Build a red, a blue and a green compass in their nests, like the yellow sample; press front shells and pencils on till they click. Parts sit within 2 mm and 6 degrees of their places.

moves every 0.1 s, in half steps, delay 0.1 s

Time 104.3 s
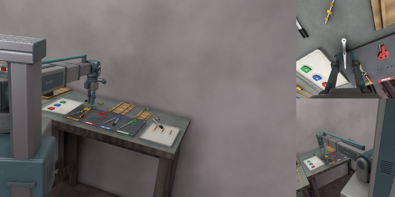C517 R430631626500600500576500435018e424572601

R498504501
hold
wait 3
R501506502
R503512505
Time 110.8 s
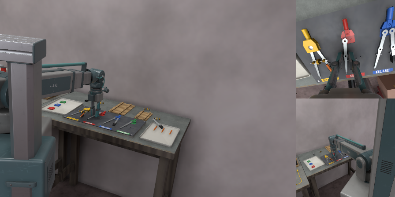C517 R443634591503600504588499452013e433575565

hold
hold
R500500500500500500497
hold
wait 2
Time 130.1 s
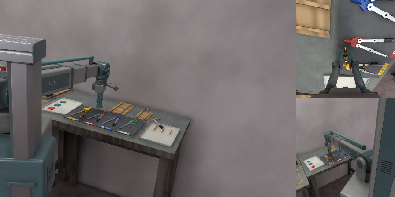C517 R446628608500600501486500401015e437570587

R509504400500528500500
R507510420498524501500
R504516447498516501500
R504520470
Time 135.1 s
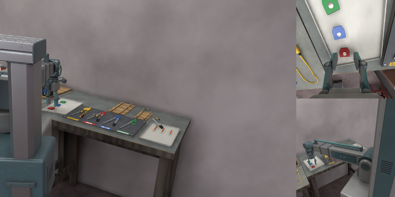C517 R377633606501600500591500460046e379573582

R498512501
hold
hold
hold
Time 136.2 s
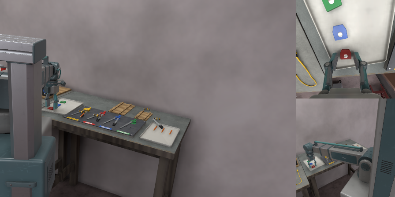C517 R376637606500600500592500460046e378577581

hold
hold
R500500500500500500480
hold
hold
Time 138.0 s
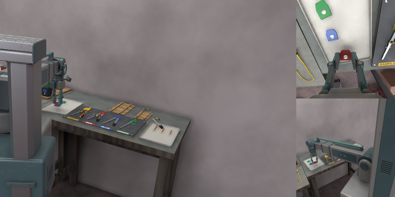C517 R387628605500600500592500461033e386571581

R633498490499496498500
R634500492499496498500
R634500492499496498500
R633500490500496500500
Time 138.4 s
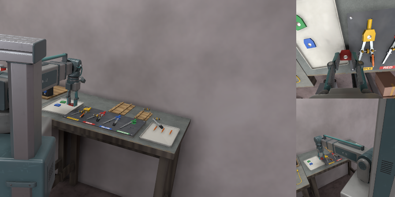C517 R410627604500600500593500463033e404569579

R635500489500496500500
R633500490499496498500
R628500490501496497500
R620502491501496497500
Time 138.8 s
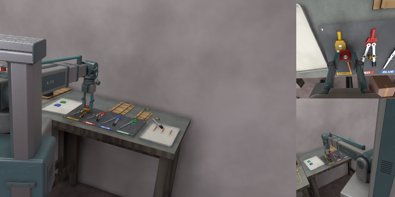C517 R432627602499600500594501466033e424569578

R602508492
R582516494
R552524498
R527524498500498500500
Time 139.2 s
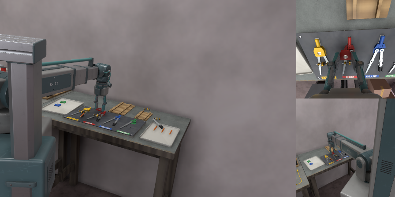C517 R449629601500600500594500467033e439570578

R509520499
R502512499
R500506500
hold
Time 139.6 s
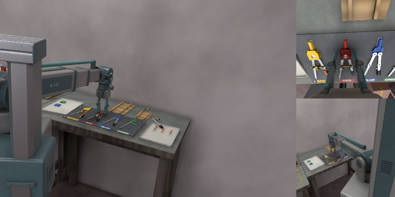C517 R451632601500600500595500468033e442573578

hold
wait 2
R499500498505500497500
R499500498510500497500
hold
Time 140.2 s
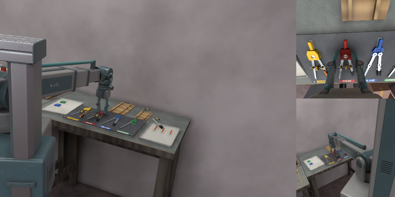C517 R451632601501600501595500468033e442574577

hold
R500502500
R500506500
R500508500
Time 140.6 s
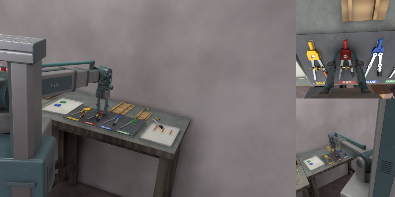C517 R451633601501600504595500468033e441574575

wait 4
R500508500
R500512500500500500500
R500516500
R500520500
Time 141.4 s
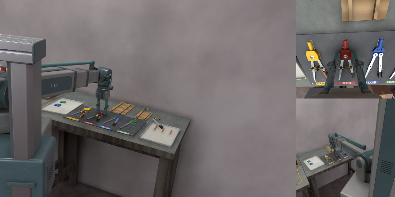C517 R451633601501600505595500468033e441574575

R500522500
hold
hold
R500522500
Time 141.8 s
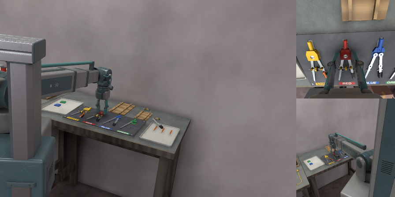C517 R451633601502600506595500468033e441575575

R500522500
hold
hold
R500514500
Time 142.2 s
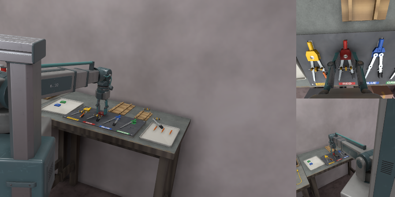C517 R451633601502600505595500468033e441575575

R500508500
R500504500
R500500500
hold
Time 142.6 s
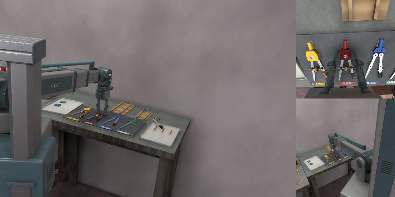C517 R451633601502600505595500468033e441575575

R500500500500500500510
R500500500500500500508
hold
hold
hold
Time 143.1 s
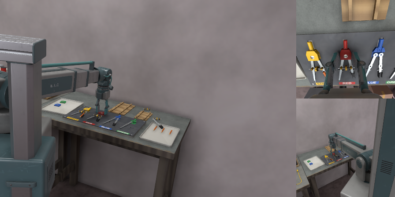C517 R451633601501600505595500468043e441574575

hold
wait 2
R500492500
R503484498
R522474494
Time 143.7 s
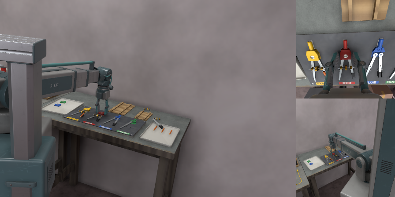C517 R451633601501600505595500468041e441574575

R548470486500500500474
R582478478498500501500
R609488469
R627496464
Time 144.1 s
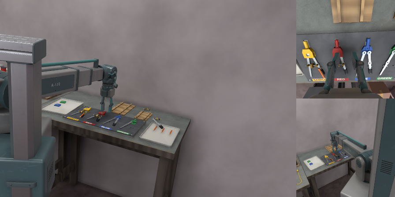C517 R460628598501600504595500468028e447570573

R633498462497500499500
R632500461
R633500462496500500500
R632500461
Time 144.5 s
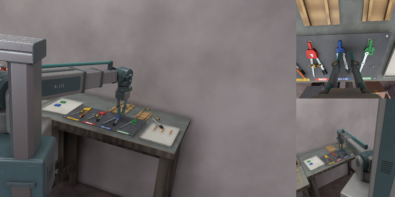C517 R482628592501600503595500468015e466570570

R635500461
R633500462497500499500
R633500462
R629500463497500499500
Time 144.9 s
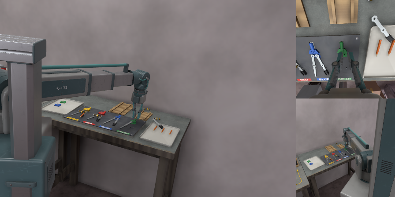C517 R505628585500600502595501468015e486570566

R622502464
R605510469497500499500
R584520477
R554526485
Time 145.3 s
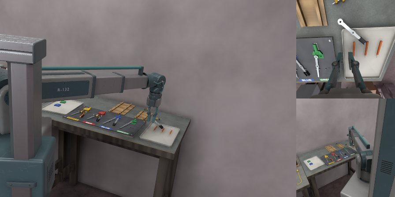C517 R525629580500600501595500468015e505570562

R529526490
R510520497
hold
R500506500
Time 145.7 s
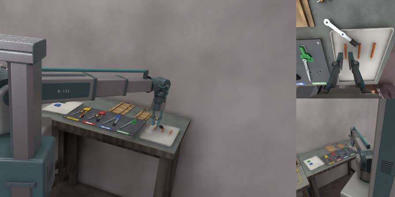C517 R530633578500600500595500468015e512574561

R500502500
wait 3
R501506502
R501514502
R501520502
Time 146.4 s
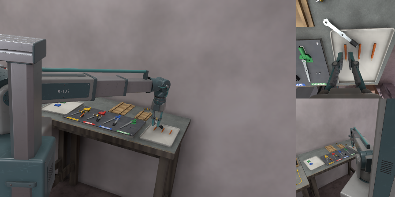C517 R531633578500600500595500468015e512575561

R500522500
R500518500
R500514500500502500500
hold
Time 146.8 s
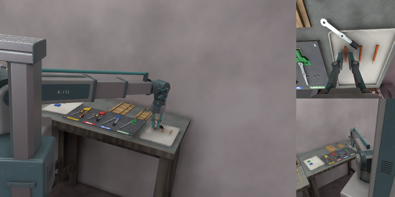C517 R531637578500600500595500468015e512578561

hold
hold
R500502500500500500492
hold
hold
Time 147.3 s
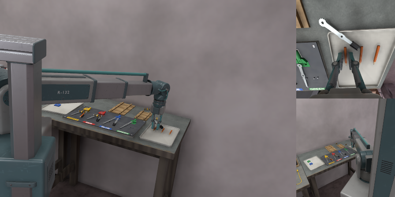C517 R531638578500600500594500467015e512579561

hold
hold
R500500500500500500497
hold
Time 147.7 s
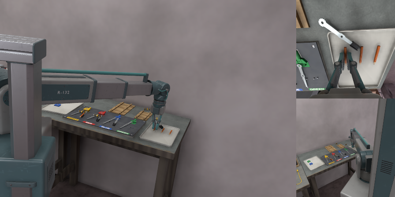C517 R531638578500600500594500467006e512579561

hold
hold
hold
R500492500
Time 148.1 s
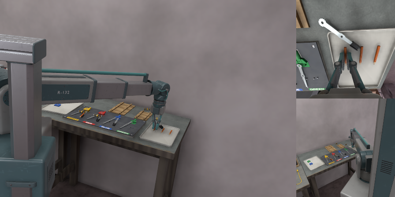C517 R531638578500600500594500467005e512579561

R498482501
R491460501500498500500
R475444501
R437446499500496500500
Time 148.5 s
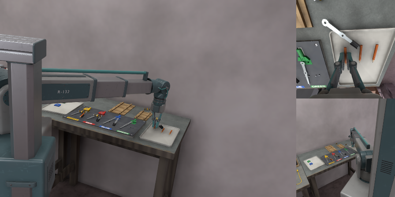C517 R530634578500600500595500468005e512576561

R398462499500494500500
R372480498500490500500
R363492498500490500500
R360498498498490501500
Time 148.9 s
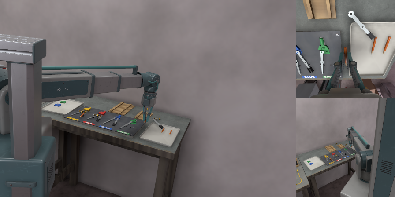C517 R513628578501600500596500472005e498570560

R358500499498490501500
R358500499501490502500
R360500498501490502500
R360500498501490502500
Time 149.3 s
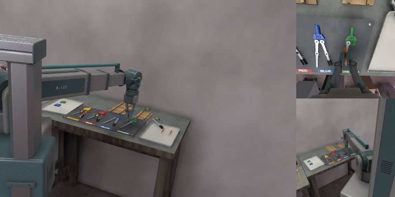C517 R489627578501600500597499477005e476569559

R361500499500490500500
R364500500500492500500
R370502499500492500500
R388506498501492502500
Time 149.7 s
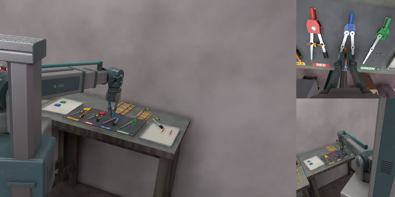C517 R466627578501600500598499482005e455569557

R408512497
R440518500499496503500
R468522500
R487518501
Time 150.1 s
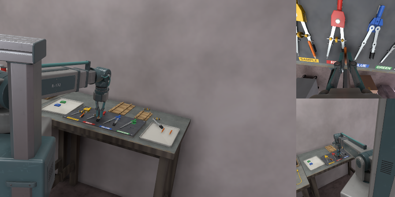C517 R451630578500600500599500486005e440571555

R496512500
hold
hold
hold
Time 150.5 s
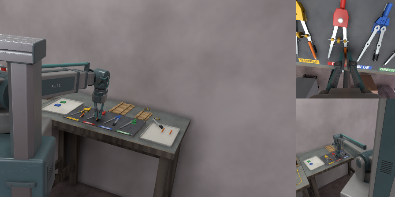C517 R450632578500600500599500486005e439573555

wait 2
R500504500
R499506498
R499508498
R500508500
hold
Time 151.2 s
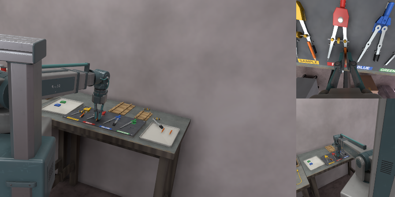C517 R450633577500600500599500486005e439573555

hold
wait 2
R502500499502500499505
hold
hold
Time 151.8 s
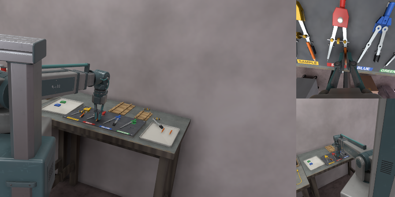C517 R450633578500600500599500486005e439574555

hold
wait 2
R498498501
R498496501
hold
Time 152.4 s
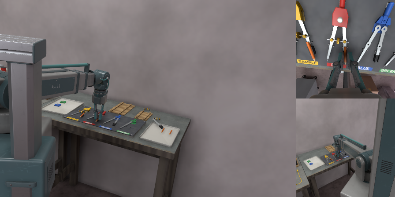C517 R450633578500600500599500486011e439574555

R500496500
R500498500500500500489
hold
hold
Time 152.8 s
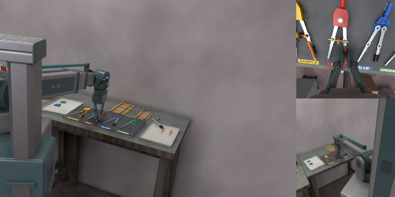C517 R450632578500600500599500486011e439573555

hold
hold
hold
hold
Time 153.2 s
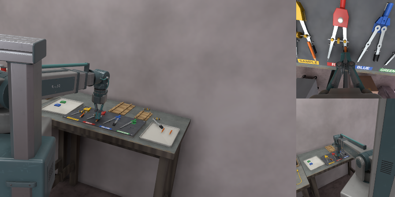C517 R450632578500600500599500486000e439573555

R500504500
R500506500
R500510500
R500514500
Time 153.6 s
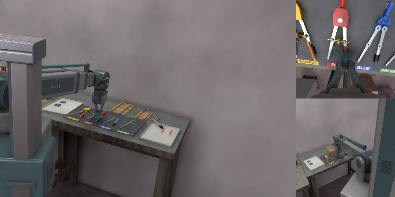C517 R450633578500600500599500486000e439574555

R500518500
R500522500
R500524500
R500524500498500501500
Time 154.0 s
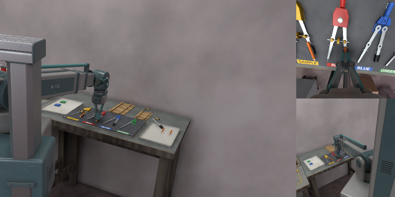C517 R450633578500600501599500486000e439574555

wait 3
R500516500
R500506500
R500496500
R504484500
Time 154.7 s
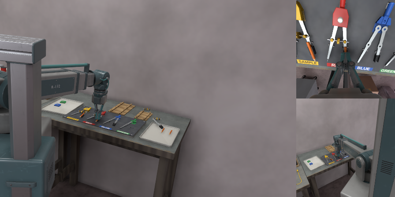C517 R450633578500600500599500486000e439574555

R523470503500494500500
R550462506501488497519
R584472514502480496500
R612486518504474495500
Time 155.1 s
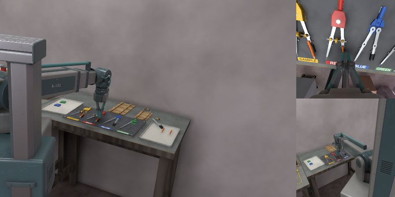C517 R453629578500600500599500489000e442571555

R633496522506470494500
R640498523508468493500
R640500523508468493500
R639500521508468493500
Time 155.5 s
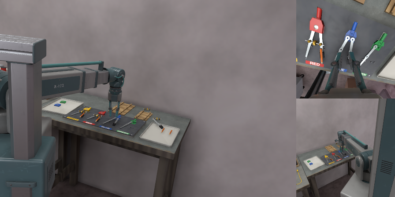C517 R474627581503600504600497505019e459569558

R639500521506470494500
R639500521506470494500
R638500522506468494500
R638500522507468496500
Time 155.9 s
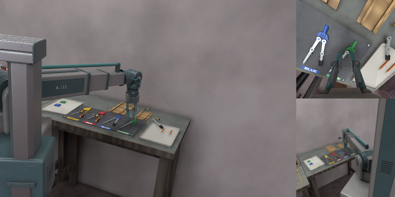C517 R497627585504600508597494523019e479569561

R635500521507470496500
R629500520507472496500
R612506518507474496500
R590512515505478497500
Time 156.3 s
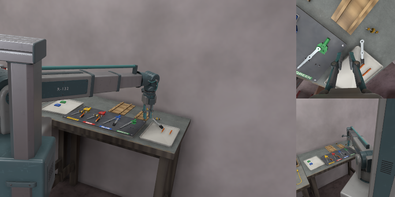C517 R521627589505599513591491540019e500570563

R561518509503486498500
R535520505503492498500
R515518503
hold
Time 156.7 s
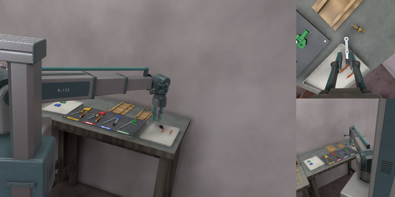C517 R533630591504599516586488549019e512572565

hold
R500502500
hold
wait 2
R498500504497500502500
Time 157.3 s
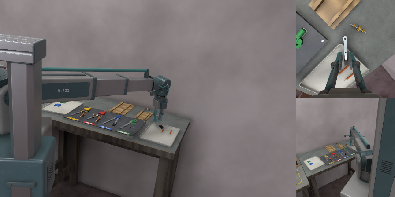C517 R534631591504598517586488549019e513574564

R498502508496500505500
R497506511494500506500
R498512513495500507500
R499518510
